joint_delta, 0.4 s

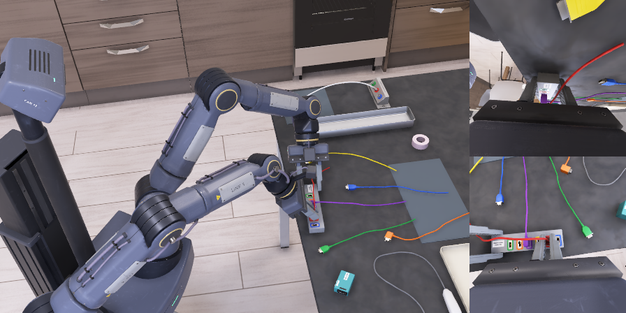R joints -59 73 10 48 -46 54 53, 436 381 44, 49 28 -82, 49 -87 0, 8. L joints 39 24 -23 84 34 80 49, 382 485 19, 32 -56 -76, 86 50 -1, 40. Torso joints 374. Camera 790 -529 1204, -39 61 -69, 88 48 -7

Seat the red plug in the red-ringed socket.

R501499502496502505494493 L500499500502501497498490
